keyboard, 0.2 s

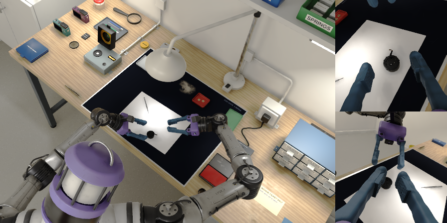R 84 1278 762, -98 21 4, 4 0 100, 17. L -36 1326 765, 82 56 5, 7 0 -100, 60. Camera 2169, 5 84 55, 100 -6 0

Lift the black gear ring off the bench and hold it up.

L> d13 f4 w5 q2 x6
